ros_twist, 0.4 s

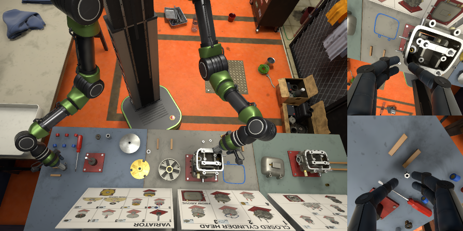R 327 -618 49, 0 0 -100, -94 -33 0, 25, tips 0 -22 145, 12 20 147, -12 20 147. L 678 65 256, 3 1 -100, -31 -95 -1, 16, tips 0 14 144, 12 -19 146, -12 -19 146. Base. Camera 739 -253 1080, -34 23 -91, 48 88 4

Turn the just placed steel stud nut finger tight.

right_twist: {linear: {x: -0.005, y: 0.001, z: 0.003}, angular: {x: 0.00, y: -0.01, z: 0.00}}
right_gripper: {position: 0.026}
right_thumb: {thumb_x: 0.000, thumb_y: 0.000, thumb_z: 0.000}
right_index: {index_x: 0.000, index_y: 0.000, index_z: 0.000}
right_middle: {middle_x: 0.000, middle_y: 0.000, middle_z: 0.000}
left_twist: {linear: {x: -0.001, y: 0.015, z: -0.002}, angular: {x: 0.00, y: -0.01, z: 0.00}}
left_gripper: {position: 0.041}
left_thumb: {thumb_x: 0.000, thumb_y: 0.011, thumb_z: -0.001}
left_index: {index_x: 0.000, index_y: 0.000, index_z: 0.000}
left_middle: {middle_x: 0.000, middle_y: 0.000, middle_z: 0.000}
cmd_vel: {linear: {x: -0.004, y: 0.000}, angular: {z: -0.001}}
